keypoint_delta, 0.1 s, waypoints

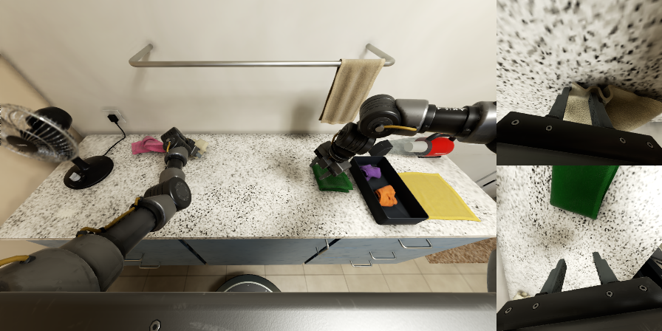R 269 505 398, -13 97 22, 49 26 -83, 50. L -285 650 626, 16 90 41, -89 -5 45, 37. Base. Head 0 50. Camera 920, 0 77 64, 100 0 0

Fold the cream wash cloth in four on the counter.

R501500500498500500499500501 L494501504511501494493499503 B500500500 E500500
